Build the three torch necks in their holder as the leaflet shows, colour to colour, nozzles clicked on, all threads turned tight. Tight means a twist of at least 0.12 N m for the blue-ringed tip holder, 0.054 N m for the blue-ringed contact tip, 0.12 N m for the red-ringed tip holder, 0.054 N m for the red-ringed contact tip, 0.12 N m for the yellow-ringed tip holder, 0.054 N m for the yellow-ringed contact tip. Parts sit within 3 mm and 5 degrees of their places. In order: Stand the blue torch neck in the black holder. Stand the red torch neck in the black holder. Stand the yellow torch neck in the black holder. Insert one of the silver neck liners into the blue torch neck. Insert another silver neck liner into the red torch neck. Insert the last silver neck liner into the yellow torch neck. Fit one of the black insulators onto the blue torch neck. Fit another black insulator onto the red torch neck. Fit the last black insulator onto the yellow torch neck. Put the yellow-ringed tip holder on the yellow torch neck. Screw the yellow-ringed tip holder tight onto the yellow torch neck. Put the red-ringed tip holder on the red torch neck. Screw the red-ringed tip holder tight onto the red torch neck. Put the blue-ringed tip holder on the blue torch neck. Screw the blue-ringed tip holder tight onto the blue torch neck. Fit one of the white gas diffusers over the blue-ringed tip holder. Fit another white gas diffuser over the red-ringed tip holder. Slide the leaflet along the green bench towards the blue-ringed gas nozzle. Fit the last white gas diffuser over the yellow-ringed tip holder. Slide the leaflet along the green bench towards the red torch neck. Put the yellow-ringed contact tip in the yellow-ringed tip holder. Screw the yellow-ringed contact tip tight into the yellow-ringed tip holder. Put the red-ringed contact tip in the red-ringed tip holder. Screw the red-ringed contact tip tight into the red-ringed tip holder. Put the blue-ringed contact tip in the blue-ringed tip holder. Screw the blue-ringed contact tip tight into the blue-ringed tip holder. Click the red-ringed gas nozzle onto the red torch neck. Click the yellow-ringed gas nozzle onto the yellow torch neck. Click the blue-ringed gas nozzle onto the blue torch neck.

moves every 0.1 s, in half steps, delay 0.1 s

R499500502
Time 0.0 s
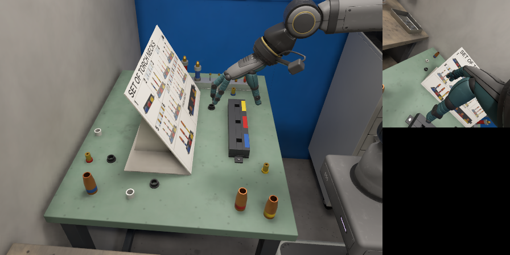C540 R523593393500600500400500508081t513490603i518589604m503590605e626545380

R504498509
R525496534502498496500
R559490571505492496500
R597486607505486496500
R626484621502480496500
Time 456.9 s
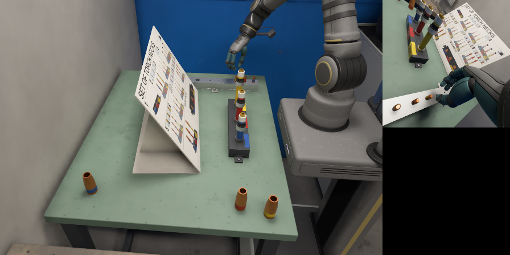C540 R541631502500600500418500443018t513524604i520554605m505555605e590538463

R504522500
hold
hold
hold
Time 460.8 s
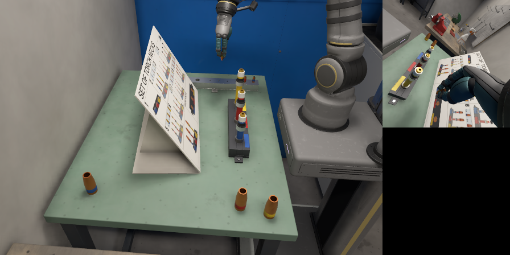C540 R521599469500600501476501403002t513530604i520545606m506546606e585534450

R462476466498412499500
R465480472500422500500
R469484478500432500500
R473490483500446500500
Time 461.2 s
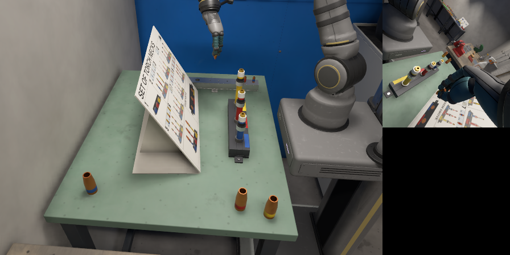C540 R514595464500600501528501404002t513530604i520545606m506546606e575539456

R475498487500460500500
R481502492500476500500
hold
R496500498500496500500
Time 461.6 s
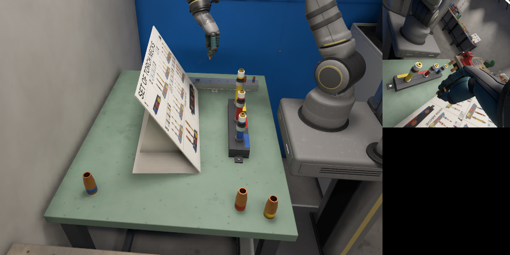C540 R511595462500600501541500409002t513530604i520545606m506546606e570542457

hold
R500500500
hold
B499500500
B490500500
B475500500
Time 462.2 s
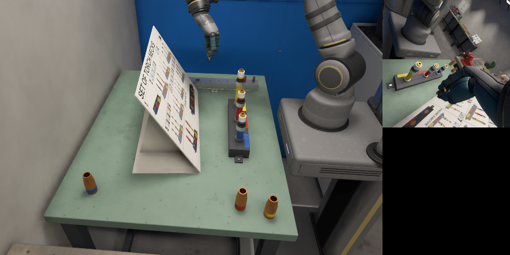C540 R511595462500600501541500409002t513530604i520545606m506546606e571542457

B459500500
R509496500499500502500 B450500500
B450500500
B458500500
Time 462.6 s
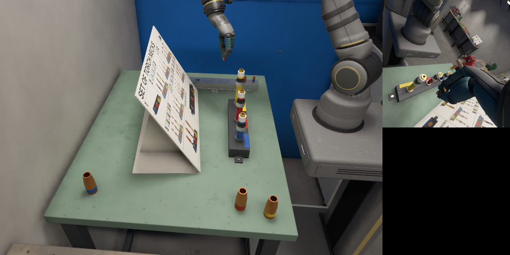C540 R528595461500600500541500409002t513530604i520545606m506546606e589542456

B473500500
hold
hold
hold
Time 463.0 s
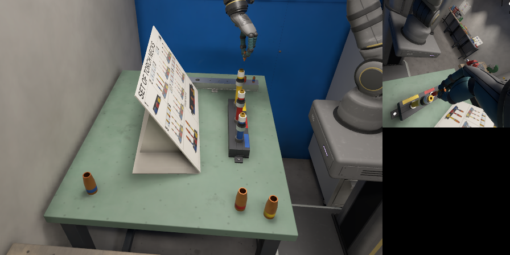C540 R537596460500600500541500409002t513530604i520545606m506546606e596542455

hold
hold
hold
hold
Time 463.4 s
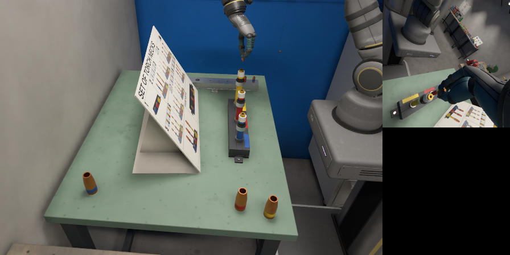C540 R537595460500600500541500409002t513530604i520545606m506546606e596542455

R497512501
R496522500500498500500
R496530500
R496526498
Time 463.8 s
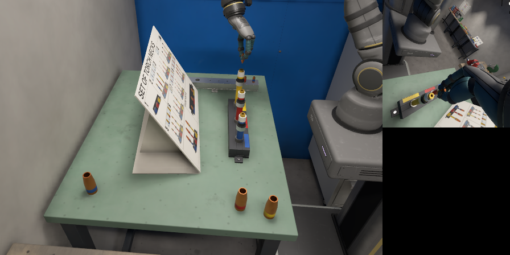C540 R537599460500600500542500409002t513530604i520545606m506546606e596543456

R500518500
R500510500
hold
hold
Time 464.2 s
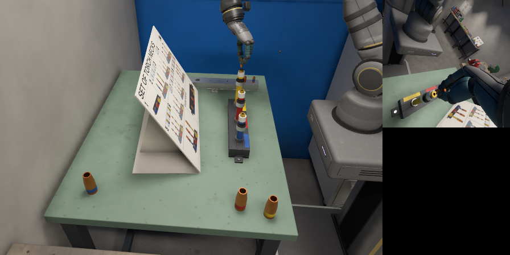C540 R537601460500600500542500409002t513530604i520545606m506546606e595543456

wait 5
R499502502496500500500
R501506503493500501500
R501508503492500502500
R501510503
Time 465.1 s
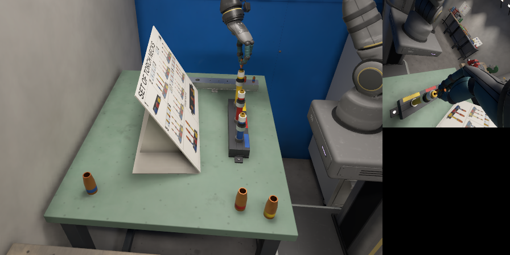C540 R537602460500600497542498409002t513530604i520545606m506546606e595544457

R500510500
R500510500t500505499m499497498
R500508500
R500506500
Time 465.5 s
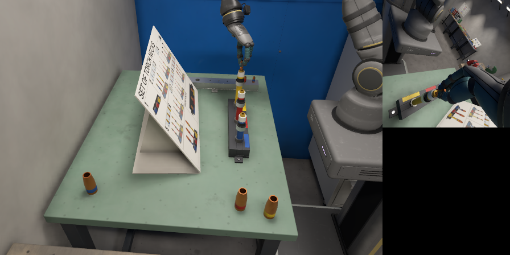C540 R537603460499600496542497409002t513530605i520544606m505546605e595544457

R500504500
hold
hold
R499502502
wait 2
R500502500498544499500
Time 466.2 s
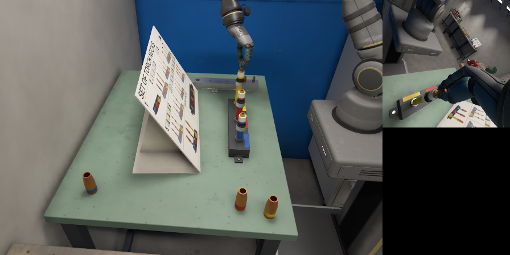C540 R537604460499600496542497409002t512530605i520544606m505546605e595544457

R500502500500586500500
R500502500500622500500
R502502501499634502500
R500502500499636502500
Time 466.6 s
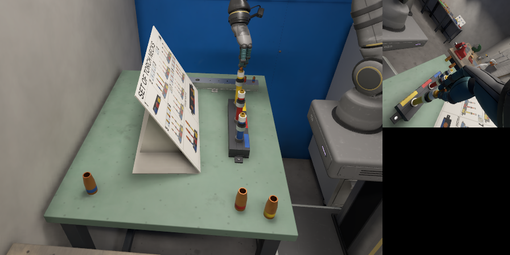C540 R537604460497600498488497401002t512530605i520544606m505546605e604537452

R500502500499638502500
R500502500500638500500
R500502500500638500500
R499502502499636502500
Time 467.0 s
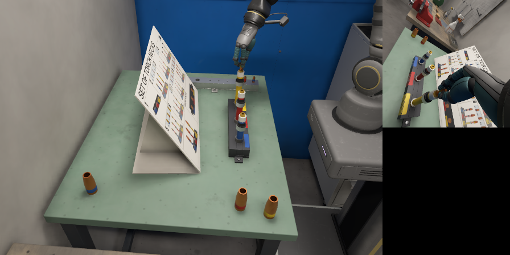C540 R537604460496600501416497446002t512530605i520544606m505546605e617531436

R500502500499636502500
R500502500499636502500e549506393
R498500499500636500500
R496498500502634501500e493534362
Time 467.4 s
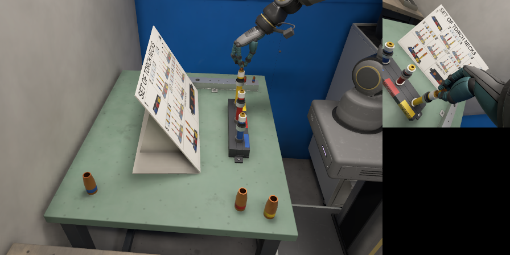C540 R537604460498600502402498521002t512530605i520544606m505546605e626531418

R494498499502634501500
R495500502504636502500
R496502503503638499500e390622331
R498506504501638498500
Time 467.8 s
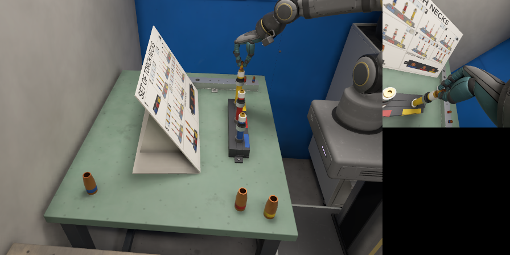C540 R537603460500600504444497583002t512530605i520544606m505546605e616543391

R498506504501638498500
R498504504500636500500
R498504504500636500500e371602498
R498504504500636500500
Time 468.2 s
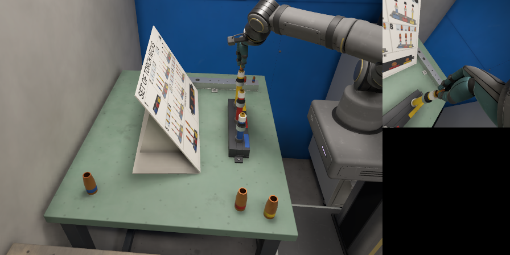C540 R537604460503600503509497600002t512530605i520544606m505546605e595563381

R499504502500630500500t503505498i500498499m500498499
R499502502500592500500e427526551
R499502502500550500500
hold
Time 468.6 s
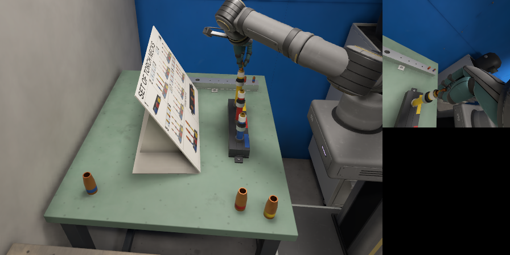C540 R537604460504600502564496577001t512531604i521544605m505546605e580570388

hold
hold
R500500500497452501500t501504500
R500500500497406501500t500501500i500499500m500499500
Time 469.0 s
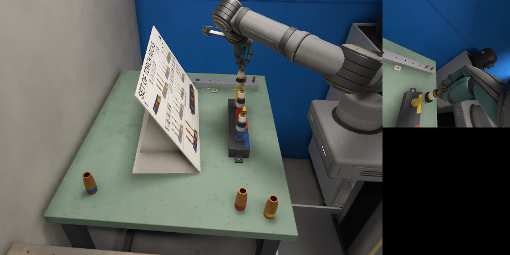C540 R537604460505600501562496578001t512531604i521544605m505546605e581570388

R503500499497368501500t500499500i500501500m500501500
R503500499499356502500t500499499i500501500m500502500
R503500499499354502500t499498499i500502499m500503500
R502498501499352502500t500498500i500502500m500503501
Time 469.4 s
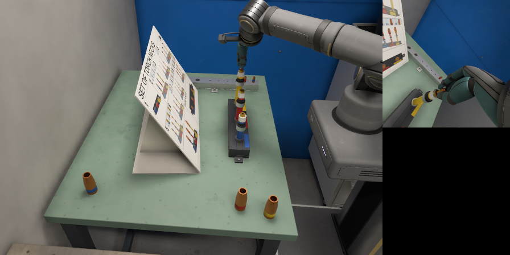C540 R537604460502600502491498600005t513529604i521546606m505548605e600557382

R502498501499352502500t500495500i500507499m500505500
R504500502499354502500t500496500i499508500m500505500e626368648
R503506504500360500500t500498500i499506500
R502512505500366500500
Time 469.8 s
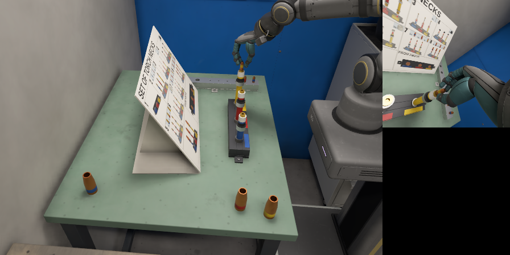C540 R537603459499600502420498560015t513525604i521553605m505553605e622536402

R501514507501368498500
R499512506501366498500
R497506505501362498500
R495502504500358500500
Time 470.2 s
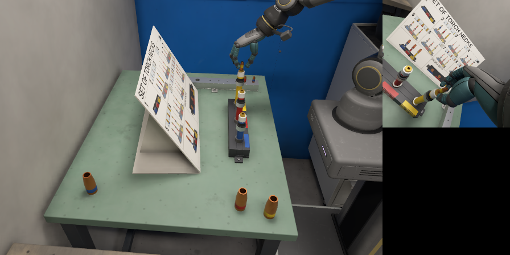C540 R537605460499600501402500478016t513525604i520554605m505553605e624530425

R497500505498356499500
R498500504498354499500
R498500504498354499500e419534604
R498500504498354499500
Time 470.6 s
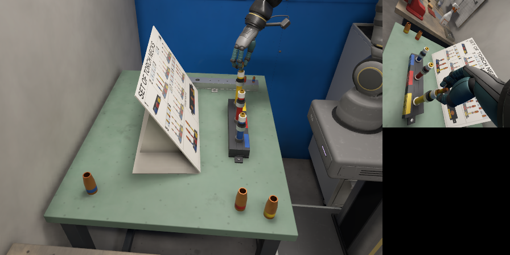C540 R537605460499600500441500419016t513525604i520554605m505553605e611532442

R498500504498356499500
R499500502501356498500
R498500499501358498500
R496500498503358499500
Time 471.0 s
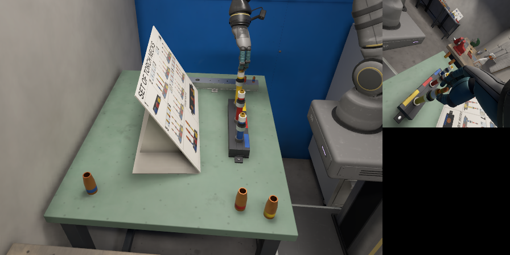C540 R537606460499600499530500405016t513525604i520554605m505553605e598541454

R496498500501390498500
R497498501501434498500
hold
hold
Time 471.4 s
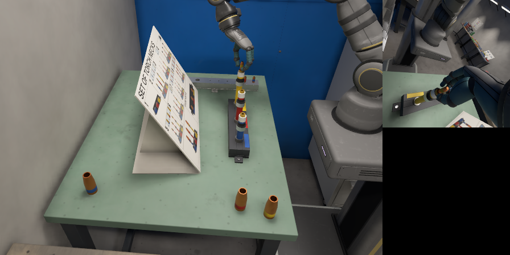C540 R536606460500600500564500423016t513525604i520554605m505553605e591546456

hold
Ri500499500
Rt500504500i500495500m501496500
hold
Ri500495500m500496500
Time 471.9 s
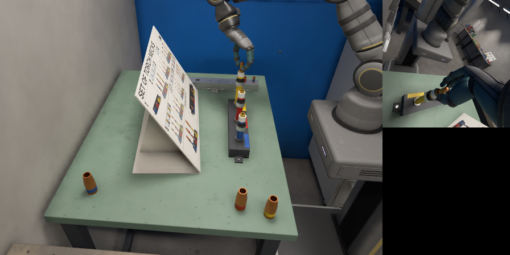C540 R537606460500600500564500423010t513528604i520550605m506551605e591546456

Rt500503500i500495500m500496500
Rt500503500i500495500m500496500
Rt500503500i500494499m500496500
Rt500499500i499498499m500499500
